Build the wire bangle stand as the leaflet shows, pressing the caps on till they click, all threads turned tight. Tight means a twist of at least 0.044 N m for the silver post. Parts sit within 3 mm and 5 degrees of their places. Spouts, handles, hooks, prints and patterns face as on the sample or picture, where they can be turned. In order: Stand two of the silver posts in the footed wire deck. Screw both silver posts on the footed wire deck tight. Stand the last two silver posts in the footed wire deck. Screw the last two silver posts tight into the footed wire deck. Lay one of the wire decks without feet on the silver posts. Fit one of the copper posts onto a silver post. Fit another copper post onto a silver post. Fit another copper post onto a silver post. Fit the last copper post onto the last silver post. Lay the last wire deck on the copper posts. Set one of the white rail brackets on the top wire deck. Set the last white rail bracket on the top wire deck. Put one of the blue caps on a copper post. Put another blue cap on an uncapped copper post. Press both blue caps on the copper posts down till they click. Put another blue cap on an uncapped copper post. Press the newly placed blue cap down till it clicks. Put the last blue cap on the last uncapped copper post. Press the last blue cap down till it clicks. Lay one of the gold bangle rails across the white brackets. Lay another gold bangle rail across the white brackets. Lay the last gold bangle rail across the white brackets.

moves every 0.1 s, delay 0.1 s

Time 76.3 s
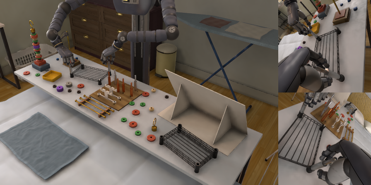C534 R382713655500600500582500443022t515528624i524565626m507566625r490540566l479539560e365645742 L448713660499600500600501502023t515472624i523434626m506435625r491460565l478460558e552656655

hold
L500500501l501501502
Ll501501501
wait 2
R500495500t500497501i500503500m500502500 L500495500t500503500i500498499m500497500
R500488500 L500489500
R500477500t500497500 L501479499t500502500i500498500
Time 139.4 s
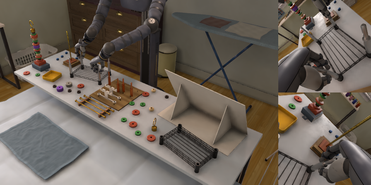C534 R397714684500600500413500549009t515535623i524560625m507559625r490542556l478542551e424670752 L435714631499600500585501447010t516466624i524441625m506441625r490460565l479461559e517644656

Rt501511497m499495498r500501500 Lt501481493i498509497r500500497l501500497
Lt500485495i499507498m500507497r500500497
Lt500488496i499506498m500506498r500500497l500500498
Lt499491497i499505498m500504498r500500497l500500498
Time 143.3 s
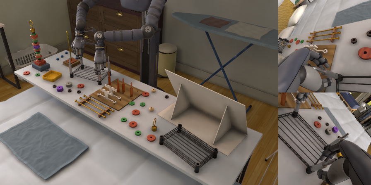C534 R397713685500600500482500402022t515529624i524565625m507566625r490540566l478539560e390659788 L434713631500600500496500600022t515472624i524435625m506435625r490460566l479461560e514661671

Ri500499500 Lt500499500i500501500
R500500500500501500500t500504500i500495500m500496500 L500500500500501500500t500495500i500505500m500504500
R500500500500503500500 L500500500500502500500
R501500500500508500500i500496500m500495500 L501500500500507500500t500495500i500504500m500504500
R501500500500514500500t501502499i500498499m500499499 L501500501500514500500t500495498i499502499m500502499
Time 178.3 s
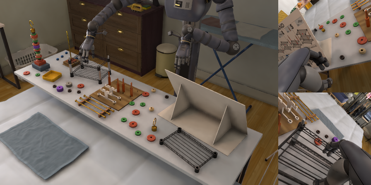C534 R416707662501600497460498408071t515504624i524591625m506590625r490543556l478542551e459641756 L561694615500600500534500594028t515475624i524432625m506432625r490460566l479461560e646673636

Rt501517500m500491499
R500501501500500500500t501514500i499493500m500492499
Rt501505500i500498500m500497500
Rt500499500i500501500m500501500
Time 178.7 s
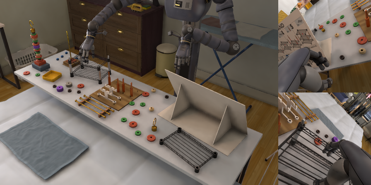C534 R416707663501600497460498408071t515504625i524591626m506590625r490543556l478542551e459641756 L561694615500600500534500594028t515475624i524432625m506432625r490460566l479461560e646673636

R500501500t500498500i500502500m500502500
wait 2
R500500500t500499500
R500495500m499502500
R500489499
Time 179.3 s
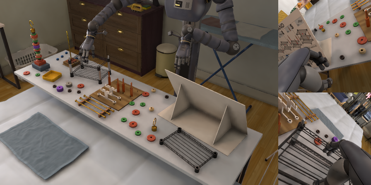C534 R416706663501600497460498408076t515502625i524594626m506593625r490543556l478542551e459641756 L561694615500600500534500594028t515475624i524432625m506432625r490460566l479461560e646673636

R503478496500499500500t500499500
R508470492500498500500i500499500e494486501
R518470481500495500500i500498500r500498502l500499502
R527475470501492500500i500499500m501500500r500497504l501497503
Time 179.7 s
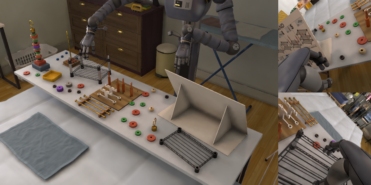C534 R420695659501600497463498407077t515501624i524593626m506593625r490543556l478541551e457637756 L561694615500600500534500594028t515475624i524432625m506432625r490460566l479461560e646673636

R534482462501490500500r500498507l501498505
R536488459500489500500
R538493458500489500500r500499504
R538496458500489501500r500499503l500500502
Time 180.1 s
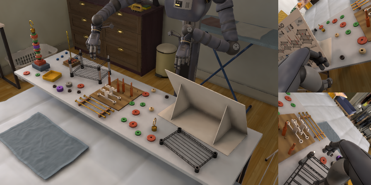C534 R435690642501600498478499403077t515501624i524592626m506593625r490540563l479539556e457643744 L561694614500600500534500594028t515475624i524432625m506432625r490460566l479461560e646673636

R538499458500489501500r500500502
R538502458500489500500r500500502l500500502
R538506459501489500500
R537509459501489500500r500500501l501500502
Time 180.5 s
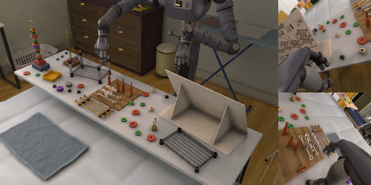C534 R449690626501600499492499400077t515501624i524592626m506593625r490540565l478539558e459648732 L561694615500600500534500594028t515475624i524432625m506432625r490460566l479461560e646673636

R536513460500489500500
R534518463500490501500
R526525472500492501500
R517528481500495500500
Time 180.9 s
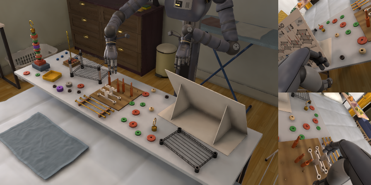C534 R465698609500600500509500400077t515501624i524592626m507593625r490540566l479539560e466653712 L561694614500600500534500594028t515475624i524432625m506432625r490460566l479461560e646673636

R508524491
R503516498
R500508501499500500500
R500503501
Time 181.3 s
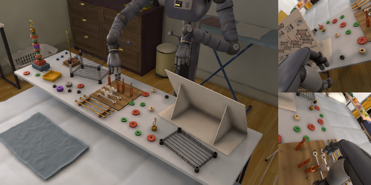C534 R467706606500600500510500401077t515501624i524592626m507593625r490540566l479539560e469656709 L561694615500600500534500594028t515475624i524432625m506432625r490460566l479461560e646673636

hold
hold
Rt500504500i500496500m500496500
Rt500512500i500489500m500488500
Ri500489500m500488500
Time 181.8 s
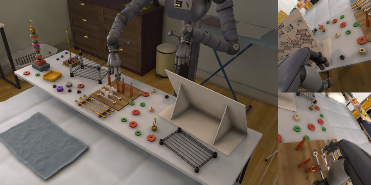C534 R467706606500600500510500401073t515503624i524590626m506591625r490540566l479539560e469656709 L561694615500600500534500594028t515475624i524432625m506432625r490460566l479461560e646673636

Rt500511500i500489500m500488500
Rt500510500i500488500m500488500
Rt500509500i500488500m500488500
Rt500509500i500494500m500495500
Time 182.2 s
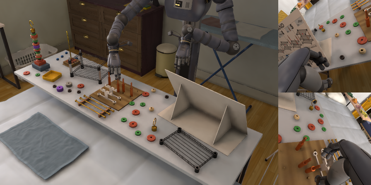C534 R467706606500600500510500401043t515517625i524575626m506575625r490540566l479539560e469656709 L561694615500600500534500594028t515475624i524432625m506432625r490460566l479461560e646673636

Rt500503500i500495500m500495500
Rt500503500
Rt500503499i500497499m500497499
Rt501516496i499492498m500492497r500501498l500500498
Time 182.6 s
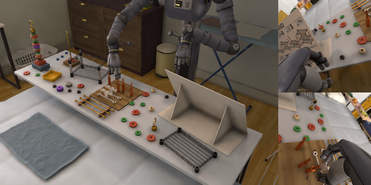C534 R467706606500600500510500401031t515523625i524569626m506569625r490540566l479539560e469656709 L561694615500600500534500594028t515475624i524432625m506432625r490460566l479461560e646673636

Rt500504499i500498499m500498499r500501500l500500499
R500501500t501510498i499495499m500495499r500500498l500500498
R500504500t500493502i500504501m500504502r500500501l500500501
R501510500
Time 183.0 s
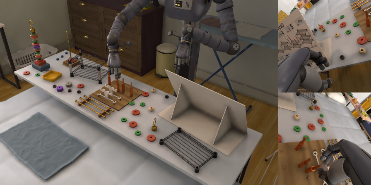C534 R467706606500600500510500401017t515532623i523564624m506564624r490540565l479539558e470656709 L561694615500600500534500594028t515475624i524432625m506432625r490460566l479461560e646673636

R501518500
R500524500
R500528500
R500528500
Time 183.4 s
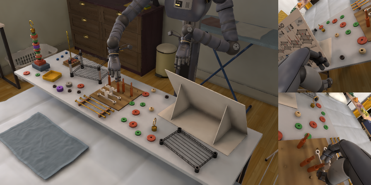C534 R467714606500600500510500401027t515525624i523568625m506568625r490541566l478539559e472659708 L561694615500600500534500594028t515475624i524432625m506432625r490460566l479461560e646673636

R500521500
R501513500
R500506500
hold
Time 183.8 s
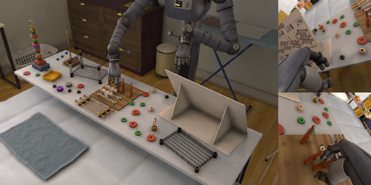C534 R467722606500600500510500401027t515525624i523568625m506568625r490541566l478539559e475661707 L561694615500600500534500594028t515475624i524432625m506432625r490460566l479461560e646673636

hold
hold
Rt500505500i500496500m500495500
hold
Rt500505500i500496500m500495500
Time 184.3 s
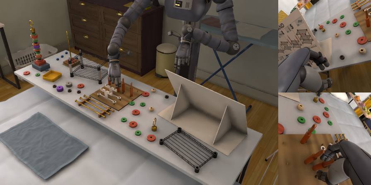C534 R467722606500600500510500401024t515527624i523566625m506566625r490541566l478539559e475660707 L561694615500600500534500594028t515475624i524432625m506432625r490460566l479461560e646673636

Rt500504500i500496500m500495500
Rt500504500i500496500m500496500
Rt500502500i500498500m500499500
Rt500504499i500498500m500497499
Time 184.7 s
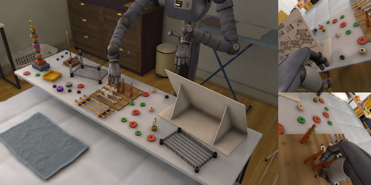C534 R467722606500600500510500401013t516532624i523561625m506560626r490541566l478539559e475660707 L561694615500600500534500594028t515475624i524432625m506432625r490460566l479461560e646673636

Rt500509497i500496499m500495498r500500497l501500498
Rt500507498i500497499m500496498
Rt500505499r500500497l501500497
R500497500t500506498m499496498r500500497l501500497
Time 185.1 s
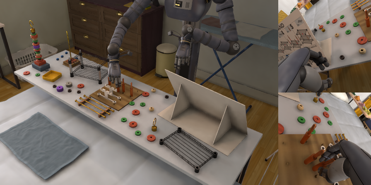C534 R467722606500600500510500401010t516534624i524560625m507560625r490540564l479539558e475660707 L561694615500600500534500594028t515475624i524432625m506432625r490460566l479461560e646673636

R500492500t500508498i499497499
R499482500r500500497l500500498
R496472500i499496499m500495499r500500497l500500498
R486465501500502500500t501508498l500500498
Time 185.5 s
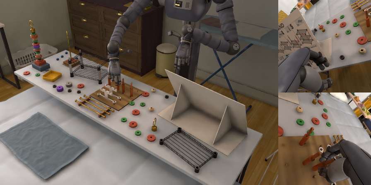C534 R466716606500600500510500401010t515535624i523560625m506560625r490540560l479539554e472659708 L561694614500600500534500594028t515475624i524432625m506432625r490460566l479461560e646673636

R473462503500504500500m500494498r500501497l500501498
R462464505501505500500t501509498i499495499l500501498e481480503
R456467507500506500500
R454471509500507500500
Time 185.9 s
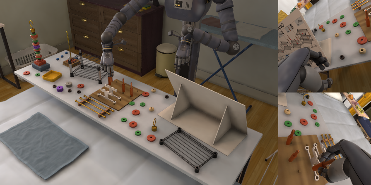C534 R452701608500600500503500400010t516534624i523559625m506559625r490541557l479540552e465651710 L561694615500600500534500594028t515475624i524432625m506432625r490460566l479461560e646673636

R453473511500507500500t500507498i500497499m500496499r500501499l500501499
R453476514501507500500t500505498i500498499m500497499l500501500
R453477517500508500500t500503499i500499499m500498499r500501501l500500501
R453479520500508500500r500500502l501500502
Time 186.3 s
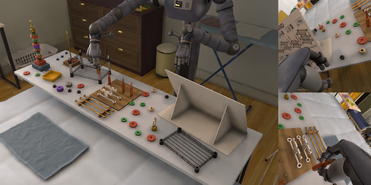C534 R434691613500600500494500400010t516534624i524560625m506559626r490542557l478541551e461646711 L561694615500600500534500594028t515475624i524432625m506432625r490460566l479461560e646673636

R454480523500508500500r500500503l501499502
R455481525500508500500t500506498i500497499m500496498
R456483528500508501500t500509497i499496499m500495498r499500500
R458485531500508501500t500510497r499501498l500501499
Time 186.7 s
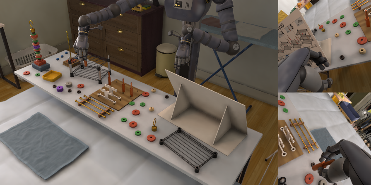C534 R412682625500600500480500402010t516534624i524560625m506559625r490542559l479540554e456639716 L561694615500600500534500594028t515475624i524432625m506432625r490460566l479461560e646673636

R459486534500508500500t500510497i499495499m500494498l500501498
R461488537500508500500t500511497r500501498
R463491540501508500500r500501498
R465495541501507500500t501510497l500501499
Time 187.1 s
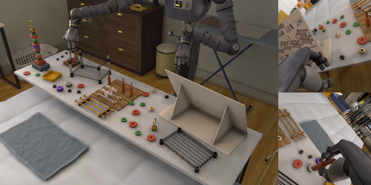C534 R397677638500600500470500404009t515535624i524559625m507559625r490543557l478541552e454636720 L561694615500600500534500594028t515475624i524432625m506432625r490460566l479461560e646673636

R468500541500507500500t500508498i499496499m499495498e495491518
R474507535500506501500t500507498i499497499m499496498
R482514526500505501500t500505498i500498499
R491517514t500504499m500497499r500499501l501499501
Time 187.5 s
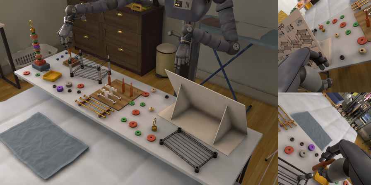C534 R384679655500600500461500408010t515534624i523559625m506559625r490543556l478542551e452633728 L561694615500600500534500594028t515475624i524432625m506432625r490460566l479461560e646673636

R497516506i500499499r500499502l501499502
R500511500t501507498i499498499m500496498
Rt501510497i499496499m500495498r500500501
Rt501511497r500501499l500500499
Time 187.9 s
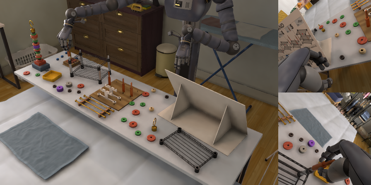C534 R383684656500600500460500408010t516534624i523560625m506559625r490542558l479541553e453635728 L561694614500600500534500594028t515475624i524432625m506432625r490460566l479461560e646673636

Rt501512496i499494498m500494497r500501498
hold
R500502501t500510497i499495498l500501499
R499505502499500500500i499496499m500495498r500500499
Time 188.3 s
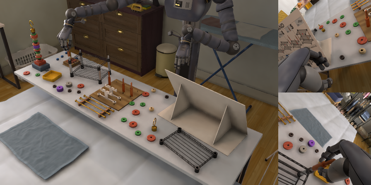C534 R383685656499600500460500408009t516535624i523559625m506559625r490543557l478541551e453635728 L561694615500600500534500594028t515475624i524432625m506432625r490460566l479461560e646673636

R499508502498500501500t500511497i499495499m499494498
R499509501t501512496
R500509500t500511496
R500510499t500509497i499496498m500495497
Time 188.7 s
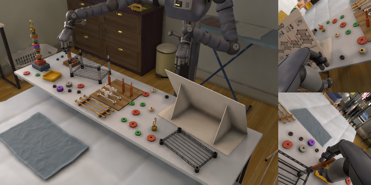C534 R383688657499600498460498408009t516535624i523559625m506559625r490543556l478542551e453636728 L561694615500600500534500594028t515475624i524432625m506432625r490460566l479461560e646673636

R501512500t500505498i500497499m500496498
R501511500t500504499i500498499m501497498r500500501l501499501
R500508501t500506498i500497499
Rt500509498m500496498
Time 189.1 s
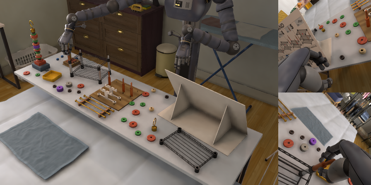C534 R383693657499600498460498408010t515534624i524559625m507559625r490543557l478541552e454638727 L561694615500600500534500594028t515475624i524432625m506432625r490460566l479461560e646673636

Ri499497499r500500499
Rt501511497i499496499m499494498l500501499
Ri499495499
R500501500t500505498i500497499m500497499
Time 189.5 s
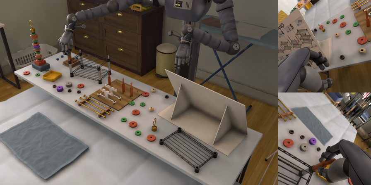C534 R383693657498600498460498408009t515535624i524560625m506559625r490543556l478542551e454638727 L561694615500600500534500594028t515475624i524432625m506432625r490460566l479461560e646673636

Rt500499500i500500499m501500500r500500501l500499501
Rt500498500i500502500m500502500l500499501
Rt500497500i500503500m500503500
Rt500496500i500504500m500504500
